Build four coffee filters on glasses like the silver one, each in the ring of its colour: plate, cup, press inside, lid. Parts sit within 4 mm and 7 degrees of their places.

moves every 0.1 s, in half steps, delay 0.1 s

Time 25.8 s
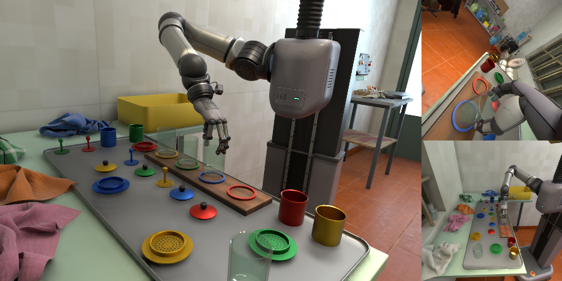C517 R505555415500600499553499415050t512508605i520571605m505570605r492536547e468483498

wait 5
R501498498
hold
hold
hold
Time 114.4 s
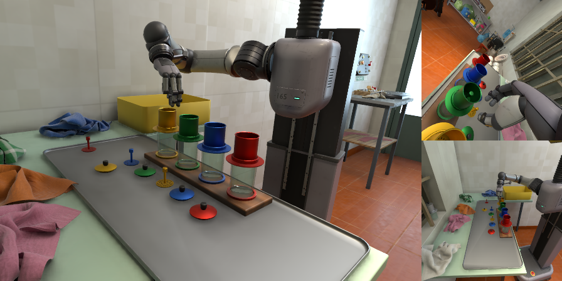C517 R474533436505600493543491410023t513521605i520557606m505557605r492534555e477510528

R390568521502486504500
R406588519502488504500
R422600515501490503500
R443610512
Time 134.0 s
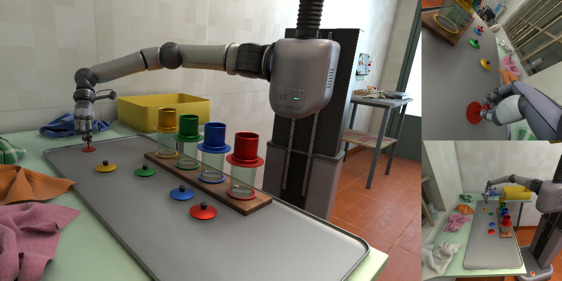C517 R407570464501600494522494403006t513528605i521546606m505548606r492534555e466505508

R525446487t501513496i498498498m500497498
R546426475500498500500t501508498i499498499m500498499r500500497
R572414460498494499500t501506498
R588414449498492499500m500496498r500500498
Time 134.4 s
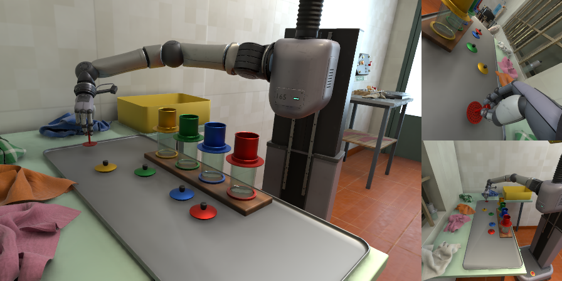C517 R410563463501600494522494403005t513530604i520547605m505548605r492534553e468504513

R601418441498490499500t501507498i499496498r500500498
R609424436500488500500i499495498r500500498
R614428435500486500500t500509497r500500498
R616434436500484500500m499496498r500500498
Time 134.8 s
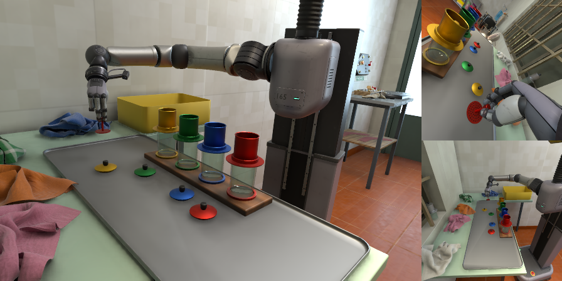C517 R425550454502600494527494404005t513530604i520547605m506548605r492534551e473506523

R617438434498484499500r500501498
R617442434498482499500t501509497
R618444432498482499500
R621448432499482497500r500501499
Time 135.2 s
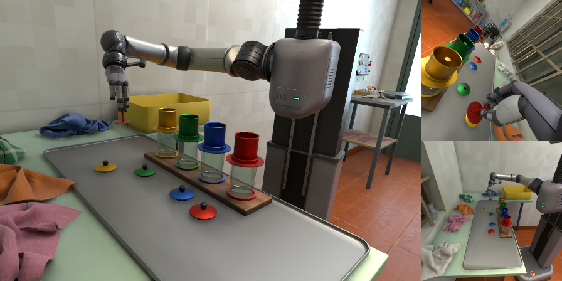C517 R445538441502600494537493407004t512530604i520547605m505548605r492535548e474507525

R621450432499480497500
R622452430499480497500
R622454430498480499500
R622458430498480499500
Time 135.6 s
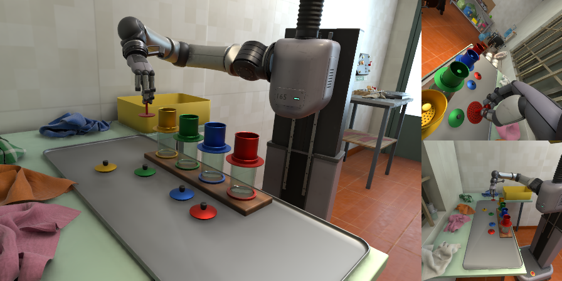C517 R462531431503600494545493411004t513530604i520547605m505548605r492536548e472503521

R622462430498482499500
R624464431498482499500e482448439
R625468429498482499500
R627472429498482499500
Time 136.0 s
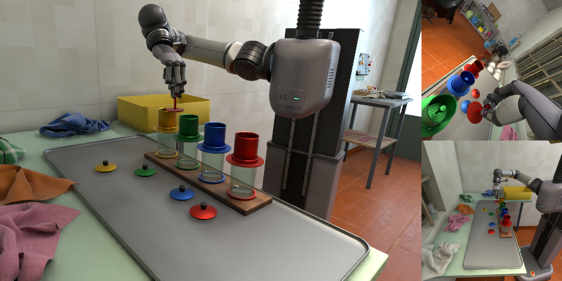C517 R485524418504600494556492417004t513530604i520547605m505548605r492536547e468492510

R626480428498482499500
R626486428498484499500
R622498430498486499500
R614508435498490499500
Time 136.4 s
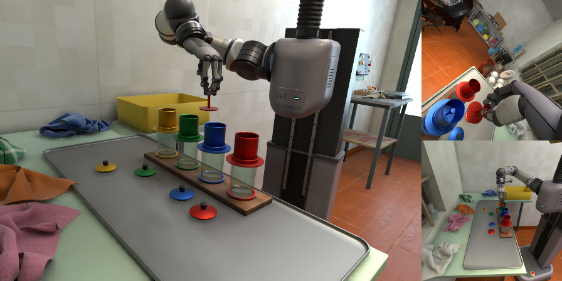C517 R502521408505600494563492423004t513530604i520547605m505548605r492536547e467484499

R594524448498492499500
R571536462498494499500
R543540477e502500459
R522534488
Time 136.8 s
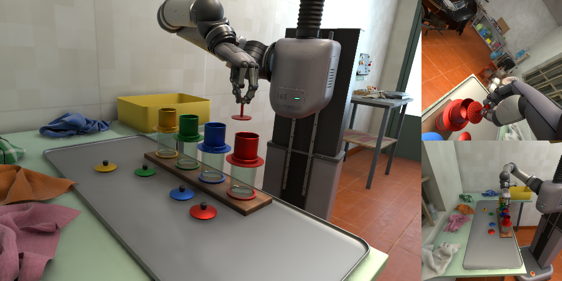C517 R519523398506600494567492426004t513530604i520547605m505548605r492536547e469477484

hold
hold
R503502499
hold
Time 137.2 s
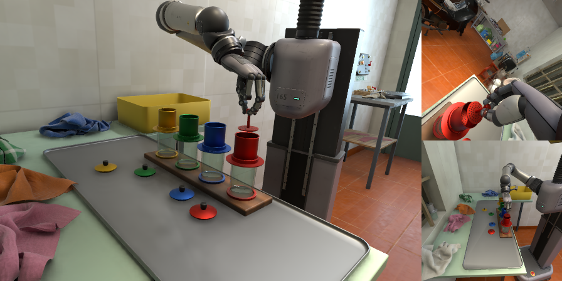C517 R521528397506600493567491427004t513530604i520547605m505548605r492536547e469477481

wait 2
R502504501
R502510501
R502526501
R502542501
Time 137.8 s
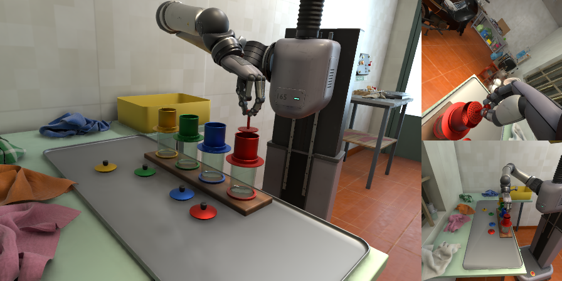C517 R521529397506600493567491427004t513530604i520547605m505548605r492536547e469478481

R502554501
R503558499
R503550499t500508497r500501499
R503538499
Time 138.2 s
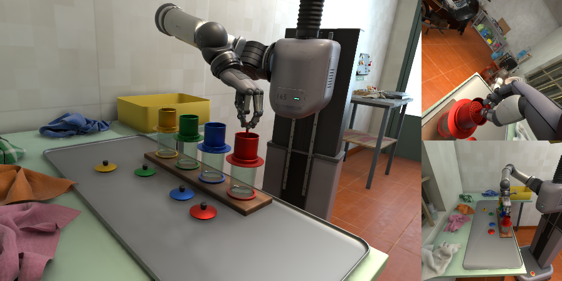C517 R521536397506600493567491427004t513530604i520547605m505548605r492536547e468479480

hold
hold
R503502499
hold
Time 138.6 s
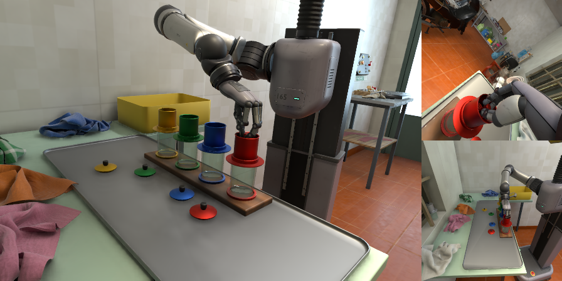C517 R521541397506600493567491427004t512530604i520547605m505548605r492537547e468480479

hold
hold
R501496498t500504499i500498499m500498499
R501494498t500501500i500499500m500499500
R501490498t500498500i500502500m500502500
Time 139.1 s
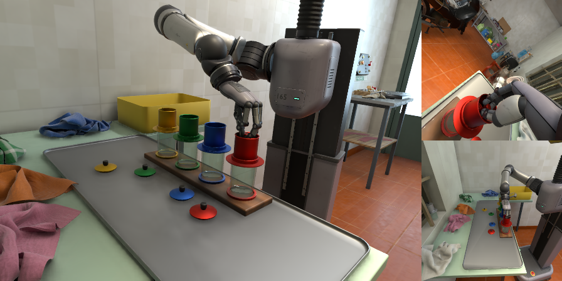C517 R521541397506600493567491427005t512530604i520547605m505548605r492537547e468480479

R504488498t500497500i500503500m500503500
R504482498t500497500i500504500m500504500
R506478499
R506472499i500504500m500502500r500499503
